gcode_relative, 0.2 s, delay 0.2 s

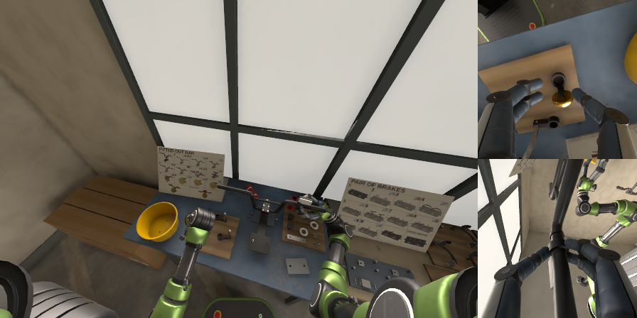R 487 -276 1013, 5 92 38, -91 20 -37, 19, tips 0 -18 144, 12 19 146, -12 17 144. L 423 191 857, 1 0 -100, 56 83 0, 44, tips 0 31 146, 12 -30 147, -12 -30 147. Base. Camera 114 -7 1652, 72 1 -69, 1 -100 -1

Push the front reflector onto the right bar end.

T1 G91 G1 X-0.2 Y-0.4 Z-0.1 A0.0 B0.0 C0.0 S4.3
T2 G91 G1 X-0.2 Y-0.7 Z0.3 A0.0 B0.0 C0.0 S43.5
M100 (base) 0.1 0.2 -0.1
